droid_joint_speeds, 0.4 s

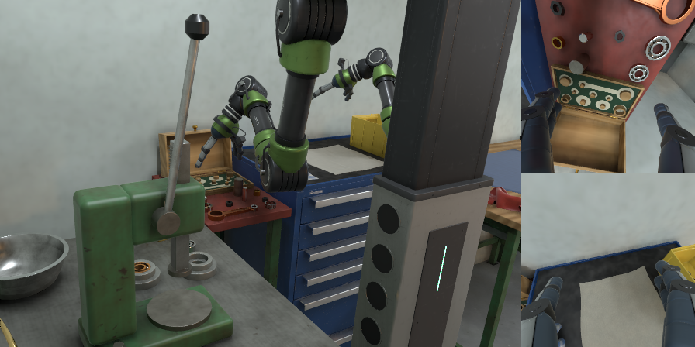R joints 19 13 123 49 -93 81, 627 -299 1192, 76 -9 -64, -12 -99 0, 126, tips 0 -75 146, 12 74 147, -12 74 147. L joints -14 7 113 -44 -113 -81, 531 195 1034, 32 -1 -95, -16 99 -6, 126, tips 0 75 145, 12 -74 147, -12 -74 147. Torso joints 735. Base. Camera -764 840 1489, 80 -50 -33, -51 -86 6

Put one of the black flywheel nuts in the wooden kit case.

[0.00, 0.00, 0.00, 0.00, 0.00, 0.00, 0.00, 0.000, 0.000, 0.000, 0.000, 0.000, 0.000, 0.000, 0.000, 0.000, 0.01, 0.00, -0.04, 0.03, 0.11, -0.55, 0.00, 0.000, 0.000, 0.000, 0.000, 0.000, 0.000, 0.000, 0.000, 0.000, 0.000, 0.000, 0.000, 0.000]
